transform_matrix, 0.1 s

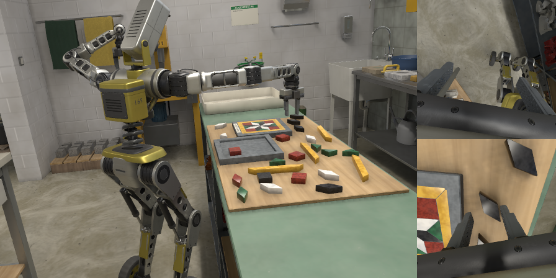R 533 -510 931, -1 1 -100, 81 -58 -1, 48. L 281 339 1179, 0 0 -100, 0 -100 0, 110. Base. Camera -1076 -1127 1368, 78 55 -31, 55 -83 -8
right matrix: 0.584 0.812 -0.006 0.533 0.812 -0.584 0.008 -0.510 0.003 -0.009 -1.000 0.931; gripper: 0.048
left matrix: 1.000 0.000 0.002 0.281 0.000 -1.000 0.000 0.339 0.002 0.000 -1.000 1.179; gripper: 0.110
base: 0.000 0.000 0.000

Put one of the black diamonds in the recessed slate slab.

right matrix: 0.602 0.799 -0.004 0.532 0.799 -0.602 0.002 -0.518 -0.001 -0.004 -1.000 0.929
